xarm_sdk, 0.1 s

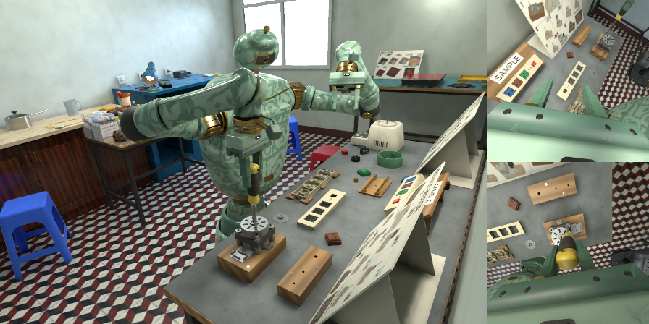R 469 -370 259, 0 -1 -100, 13 -99 1, 32. L 435 93 326, 33 -58 -75, -87 -49 0, 56. Base. Camera 954 -807 581, -70 60 -39, 67 73 -8
right.set_servo_cartesian([469.0, -369.7, 259.4, 179.3, 0.0, 7.7])
right.set_gripper_position(249)
left.set_servo_cartesian([435.5, 92.6, 326.2, -179.9, -41.6, -60.5])
left.set_gripper_position(431)
base.move(0.0, 0.0, 0.0)

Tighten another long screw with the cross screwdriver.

right.set_servo_cartesian([468.9, -370.3, 254.9, 178.9, -0.3, -21.3])
right.set_gripper_position(173)
left.set_servo_cartesian([436.2, 92.0, 326.1, -179.9, -41.6, -60.4])
